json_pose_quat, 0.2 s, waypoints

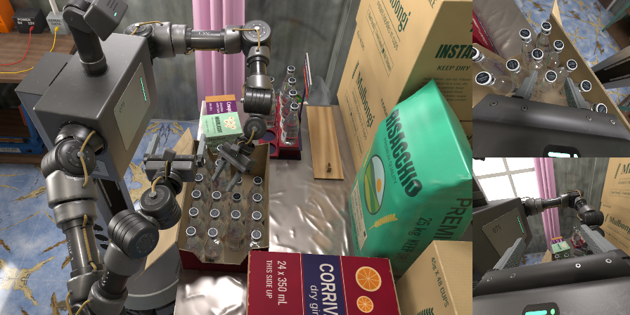R 328 -160 552, -11 99 -7, 99 12 11, 110. L 413 -61 257, -38 -58 -72, -84 54 0, 54. Base. Camera 585 -768 1279, -11 62 -78, 98 20 1
{"right": {"position": [0.328, -0.160, 0.552], "rotation": [0.483, -0.458, -0.570, -0.482], "gripper": 0.110}, "left": {"position": [0.413, -0.061, 0.257], "rotation": [0.328, 0.445, -0.815, 0.177], "gripper": 0.054}, "base": [0.000, 0.000, 0.000]}

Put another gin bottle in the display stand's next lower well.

{"right": {"position": [0.328, -0.159, 0.552]}, "left": {"position": [0.408, -0.066, 0.244], "rotation": [0.330, 0.434, -0.820, 0.173]}}
